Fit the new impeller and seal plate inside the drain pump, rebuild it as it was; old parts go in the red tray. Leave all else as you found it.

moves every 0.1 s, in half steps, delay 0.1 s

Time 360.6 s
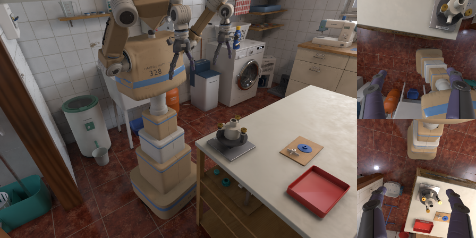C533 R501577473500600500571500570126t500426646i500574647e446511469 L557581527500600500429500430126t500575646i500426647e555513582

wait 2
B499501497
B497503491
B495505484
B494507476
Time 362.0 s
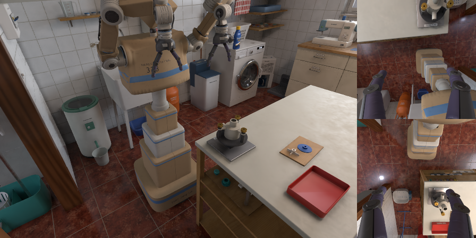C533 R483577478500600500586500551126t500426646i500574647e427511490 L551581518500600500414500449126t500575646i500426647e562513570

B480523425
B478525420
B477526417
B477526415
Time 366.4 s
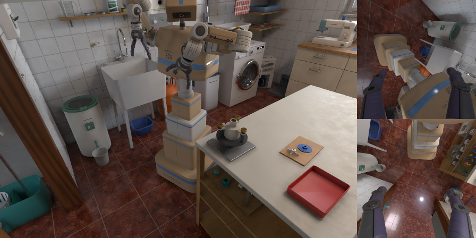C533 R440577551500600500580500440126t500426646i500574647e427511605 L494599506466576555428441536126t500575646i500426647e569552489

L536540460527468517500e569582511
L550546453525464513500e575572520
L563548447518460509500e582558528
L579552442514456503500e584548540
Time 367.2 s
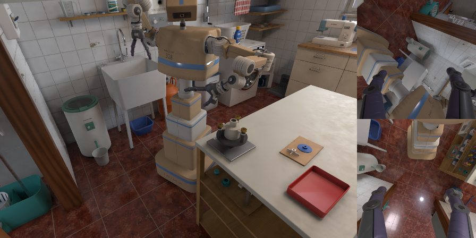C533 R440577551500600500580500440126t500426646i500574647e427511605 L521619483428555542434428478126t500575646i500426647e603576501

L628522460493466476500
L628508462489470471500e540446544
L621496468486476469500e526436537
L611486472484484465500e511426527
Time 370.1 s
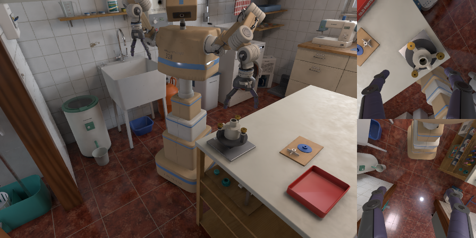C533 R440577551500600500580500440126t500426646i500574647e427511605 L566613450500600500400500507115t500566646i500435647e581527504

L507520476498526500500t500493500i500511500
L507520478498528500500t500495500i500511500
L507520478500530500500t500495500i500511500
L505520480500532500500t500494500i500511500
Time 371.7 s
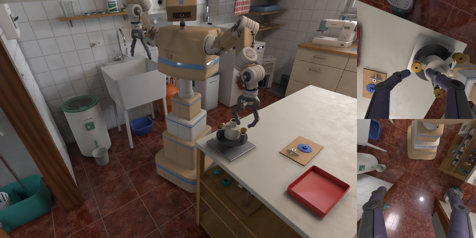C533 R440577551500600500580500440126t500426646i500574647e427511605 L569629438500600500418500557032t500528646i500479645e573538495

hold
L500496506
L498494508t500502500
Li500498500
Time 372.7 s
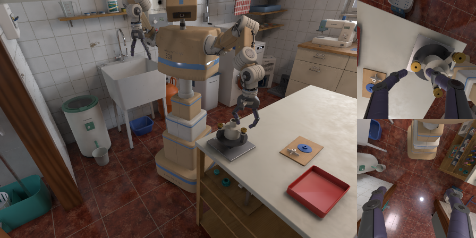C533 R440577551500600500580500440126t500426646i500574647e427511605 L569630438500600500418500557037t500527646i500474646e573538495

L500520502t500503501i500495502
L500514504i500490503
L500510504i500492502
hold
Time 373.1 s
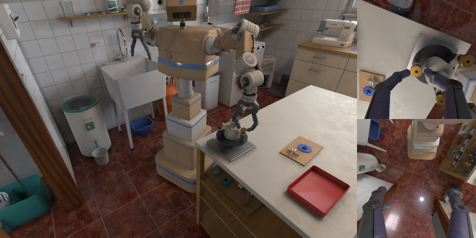C533 R440577551500600500580500440126t500426646i500574647e427511605 L569635438500600500417500557031t500525646i500477646e574541494

hold
hold
Lt500495500i500505500
hold
Lt500495500i500505500
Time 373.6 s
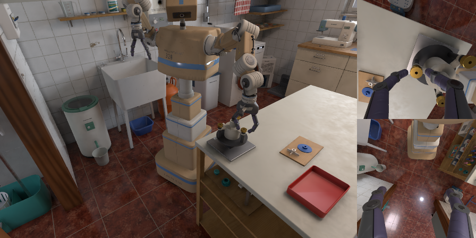C533 R440577551500600500580500440126t500426646i500574647e427511605 L569636438500600500418500557036t500527646i500474647e574541493

L500496504500496500500t500495500i500505500
L500496504500476502500t500495500i500505500
L500496504500452502500t500498500i500505500
L500498504500422500500t500496499i500507498
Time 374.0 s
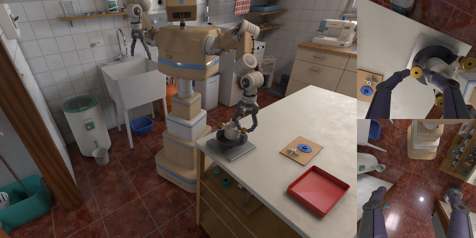C533 R440577551500600500580500440126t500426646i500574647e427511605 L569636438500600500414500551023t500520646i500480647e574542493

L500498504500398500500t500491496i500514494e505526490
L498496504500388500500t500486494i500520491
L498496504500386500500t500487495i500519492
L500496504500384498500t500487495i500519492
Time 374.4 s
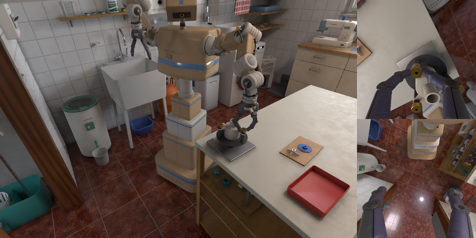C533 R440577551500600500580500440126t500426646i500574647e427511605 L569636438499600500401499484021t500519646i500481646e577545493

L500496504500382500500
L500496504500386500500
L500494504500388500500
L500496504500384500500
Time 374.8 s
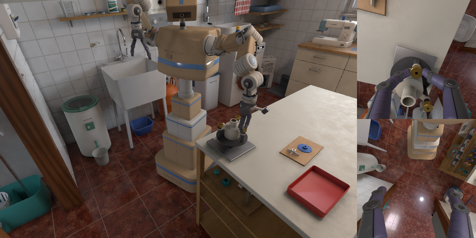C533 R440577551500600500580500440126t500426646i500574647e427511605 L569636438499600500447500415020t500519646i500482646e578548492

L500496504500384500500
L500494504502384500500e488502497
L500494504502384500500
L500494504500382500500e490500497
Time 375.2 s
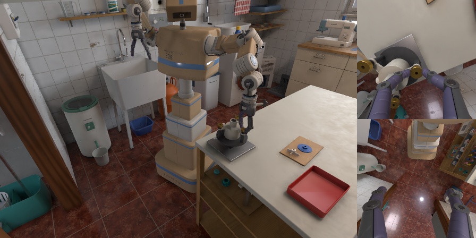C533 R440577551500600500580500440126t500426646i500574647e427511605 L569636438499600500528500404020t500519646i500482646e578550491

L500496504500384500500
L500496504500382500500e492504496
L500494504500384500500
L498494504500384500500e492498498
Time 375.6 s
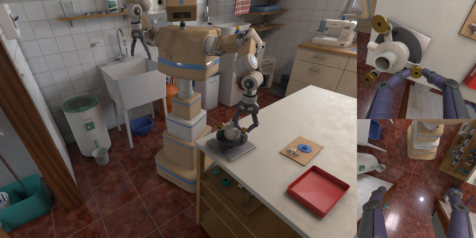C533 R440577551500600500580500440126t500426646i500574647e427511605 L569636438500600500591501458020t500519645i500481646e578550491

L498496504500384500500
L498494506500382500500e494500498
L500494506500382500500
L500494504500386500500e492504496
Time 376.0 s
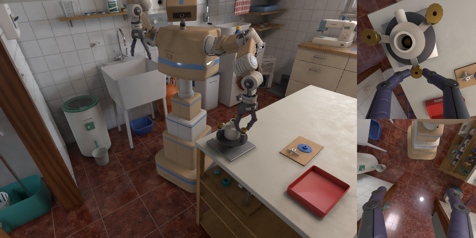C533 R440577551500600500580500440126t500426646i500574647e427511605 L569636438500600500591500542020t500519646i500482646e578550491

L498496504500388500500e492500498
L498494504500406500500
L498494504500434500500e492500498
L500496504500464500500
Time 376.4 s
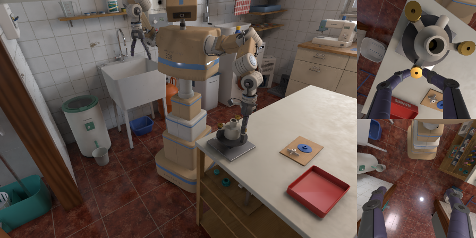C533 R440577551500600500580500440126t500426646i500574647e427511605 L569636438500600500535500593020t500519646i500482646e578550491

hold
hold
Lt500490497i500515495
L498494504498504500500t500497499i500505499
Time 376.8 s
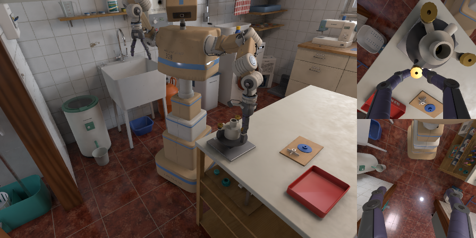C533 R440577551500600500580500440126t500426646i500574647e427511605 L570636438500600500520500598020t500519646i500482646e578550491

L498494504500524500500t500501500i500499500
L498496504500550500500t500503500i500497500
L500496504500580500500t500504500i500495500
L500496504500604500500
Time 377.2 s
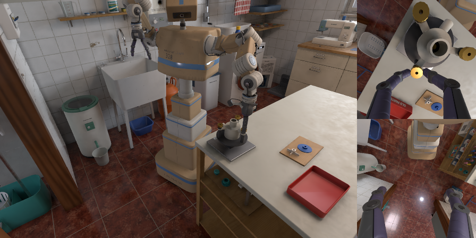C533 R440577551500600500580500440126t500426646i500574647e427511605 L569636438500600500537500593024t500521646i500480646e577549491

L500496506500614500500
L500498506500614500500
L500496504498618502500t500501500i500499500
L500496504498616502500
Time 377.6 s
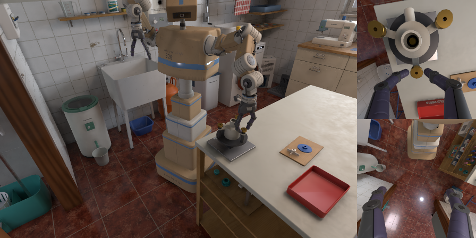C533 R440577551500600500580500440126t500426646i500574647e427511605 L569636438500600500588500547031t500524646i500476647e576545492

L500496504500614500500
L498496504500616500500
L498496504498616500500
L500496504498618500500
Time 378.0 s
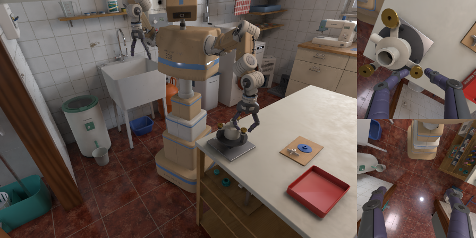C533 R440577551500600500580500440126t500426646i500574647e427511605 L569636438500600501589501455033t500525646i500476647e574542493

L500496504498614500500
L500496504500616500500
L500496504500614500500
L500496502498614500500
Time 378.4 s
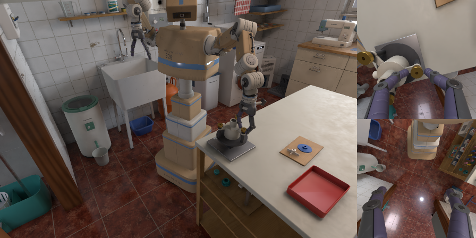C533 R440577551500600500580500440126t500426646i500574647e427511605 L569636438500600501523501403033t500525646i500476647e571539494

L500496504498616500500e492502496
L500496504500614500500
L498496504500614500500e500506498
L498496504498618500500
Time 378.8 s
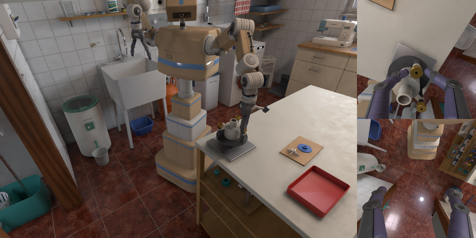C533 R440577551500600500580500440126t500426646i500574647e427511605 L569636438500600500443500418033t500525646i500476647e568538494

L500496504500618502500e502506498
L500494504500614500500e502508496
L500496502500592500500
L500496504500566500500
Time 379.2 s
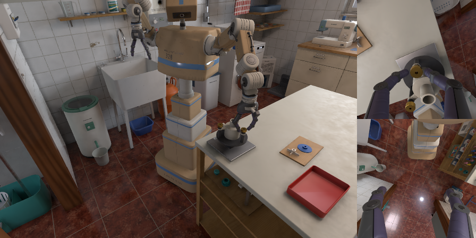C533 R440577551500600500580500440126t500426646i500574647e427511605 L569636438500600500401500490033t500525646i500476647e569538494

L500496504500536500500e502506498
hold
hold
hold
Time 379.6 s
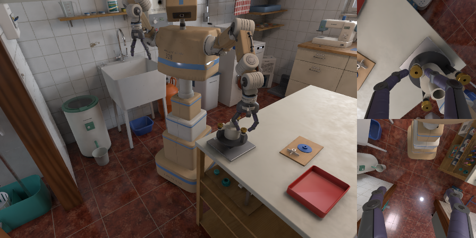C533 R440577551500600500580500440126t500426646i500574647e427511605 L569636438500600500402500521033t500525646i500476647e569538494

L498496504500500500500t500495500i500505500
hold
Lt500495500i500505500
L500496504498496500500t500495500i500505500
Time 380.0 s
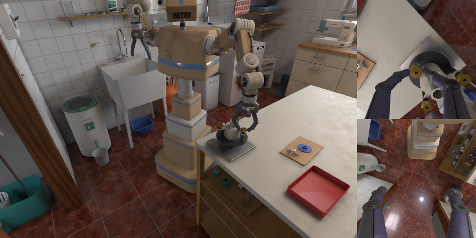C533 R440577551500600500580500440126t500426646i500574647e427511605 L569636438500600501402500521025t500521646i500479647e569538494

L500496504498476500500t500497500i500500499
L500496502500452500500t500495498i500508497
L500496502500422500500t500491496i500515494
L500496502500396500500t500487494i500521492
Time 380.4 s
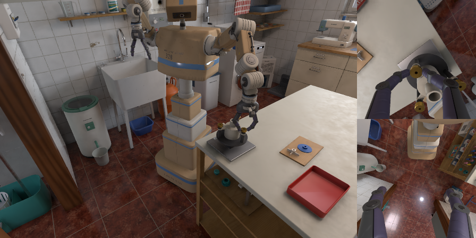C533 R440577551500600500580500440126t500426646i500574647e427511605 L569636438500600500400500504023t500519646i500479647e570538494

L500496502500386500500
L500496504500386500500
L500496504500382500500
L500496504500384500500i500519493
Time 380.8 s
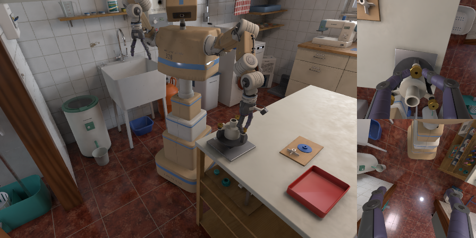C533 R440577551500600500580500440126t500426646i500574647e427511605 L569636438499600500428500431021t500518645i500481646e573541494

L500494504500386498500
L500496504500386500500
L500496504500384500500
L500494504500384500500
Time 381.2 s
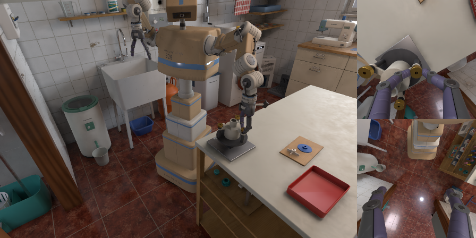C533 R440577551500600500580500440126t500426646i500574647e427511605 L569636438500600500505500400021t500519645i500481646e576544493

L500496504500384500500
L500496504500384500500
L498494504500388500500
L498496504500384500500
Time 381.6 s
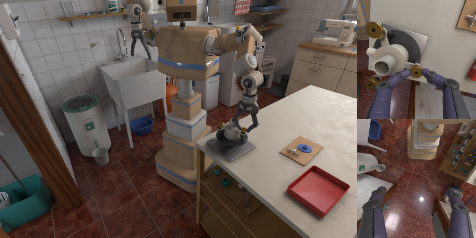C533 R440577551500600500580500440126t500426646i500574647e427511605 L569636438500600500585500447021t500519645i500481646e578547492

L500496504500386502500
L498494504500384502500e494510494
L498496504500386500500
L498494504500384500500e490502497
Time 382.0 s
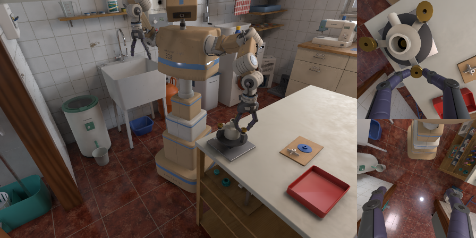C533 R440577551500600500580500440126t500426646i500574647e427511605 L569636438500600500596500528021t500519645i500481646e579550491

L498494504500384500500
L498494504500384500500e492500498
L500496504500384502500
L498494504500386502500e494500498
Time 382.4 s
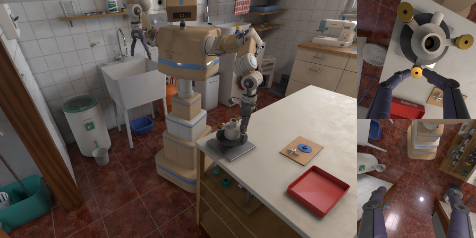C533 R440577551500600500580500440126t500426646i500574647e427511605 L569636438500600500543500590021t500519646i500482646e578550491

L498494504500406500500
L498496504500432500500
L498496504500464500500
L498494504500488500500
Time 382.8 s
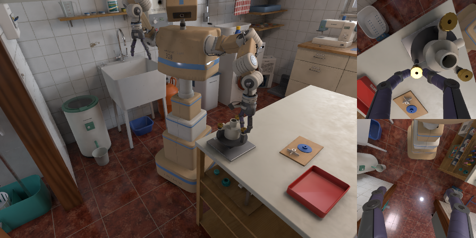C533 R440577551500600500580500440126t500426646i500574647e427511605 L570636438500600500483500599021t500519646i500482646e578551491

hold
hold
Lt500493498i500509497
L498496504498506500500t500499500i500501500
L498496504498526500500t500502500i500498500
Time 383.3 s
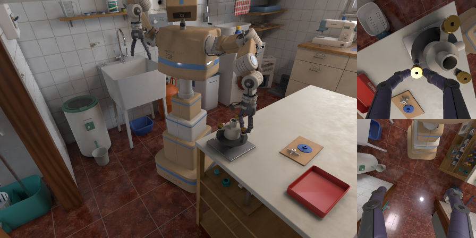C533 R440577551500600500580500440126t500426646i500574647e427511605 L569635438500600500481500598021t500520646i500482646e578551491

L498496504500550500500t500504500i500496500
L500496504500580500500i500496500
L502496504500604500500
L500496506500612500500t500501500i500498500
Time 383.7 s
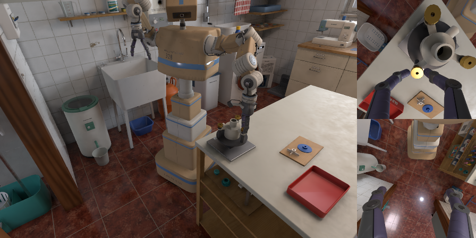C533 R440577551500600500580500440126t500426646i500574647e427511605 L569635437500600500526500597029t500524646i500478646e578549491

L500496506498612500500t500501500i500498500
L500496506498616500500
L500496504500614500500t500501500
L498496502500614498500
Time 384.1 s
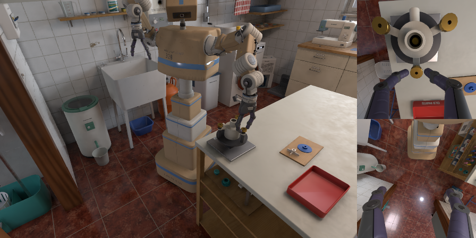C533 R440577551500600500580500440126t500426646i500574647e427511605 L569635438499600500584501555032t500525646i500476646e577546493

L498496504500612500500
L500496504500614500500
L500496504498616500500
L500496504498614500500
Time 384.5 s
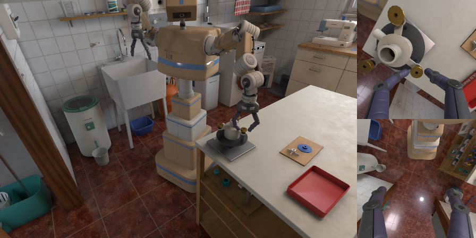C533 R440577551500600500580500440126t500426646i500574647e427511605 L569635438500600500593500464033t500525646i500475646e574542493

L500496504498616500500
L500496504500612500500
L500496504500614500500
L500496504500616500500
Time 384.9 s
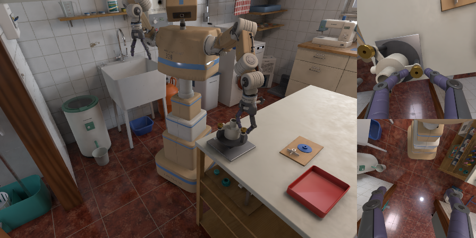C533 R440577551500600500580500440126t500426646i500574647e427511605 L569635438500600500535500406033t500525646i500475646e571539494

L498496504498614500500e488500499
L498496504498614500500e498504498
L500496504500614500500
L502496504500616500500e496506496
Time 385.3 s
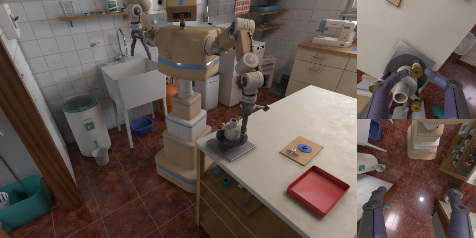C533 R440577551500600500580500440126t500426646i500574647e427512605 L569635438500600500452500412033t500525646i500475646e569538494

L500496504500614500500e502506498
L498496502498616500500
L498496502498616500500e500506496
L500496504500616500500
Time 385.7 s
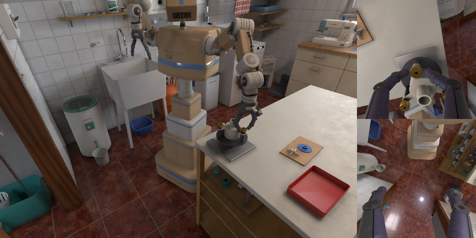C533 R440577551500600500580500440126t500426646i500574647e427512605 L569635438500600500406500466033t500525646i500475646e568538494

L500496504500612500500e500506496
L500496504500592500500
L500496504500564500500
L500496504500536500500
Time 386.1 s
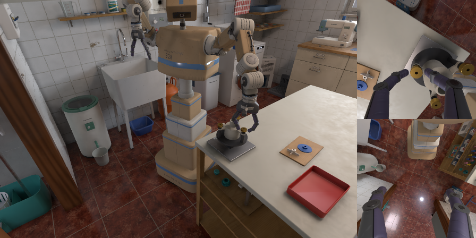C533 R440577551500600500580500440126t500426646i500574647e427511605 L569635438500600500410500543033t500525646i500475646e568538494

hold
hold
Lt500495500i500505500
hold
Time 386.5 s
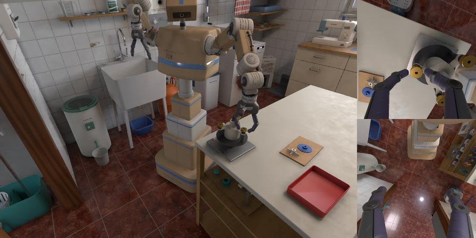C533 R440577551500600500580500440126t500426646i500574647e427511605 L569635438500600500418500557033t500525646i500476646e568537494

Lt500495500
L498496504500496500500t500495500i500505500
L498496504500476500500t500499500i500505500
L500496502500452500500t500497499i500505499
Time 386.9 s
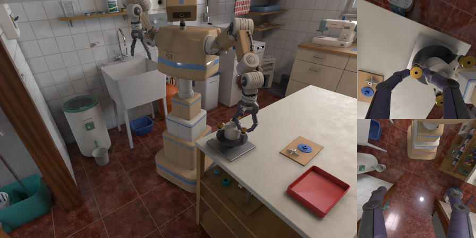C533 R440577551500600500580500440126t500426646i500574647e427511605 L569635438500600500417500556024t500520646i500479647e568537494

L500496502498422500500t500492497i500513495
L500498504500398500500t500487495i500519492e520518495
L498496504500386500500t500486494
L500496504500384500500t500486495i500519492
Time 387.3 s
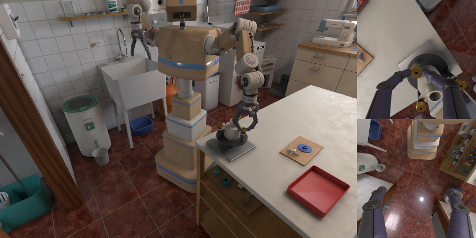C533 R440577551500600500580500440126t500426646i500574647e427511605 L569636438499600500400499495021t500519646i500481646e571539494

L500496504500386500500
L498496504500386500500
L498496504500384500500
L498496504500384500500
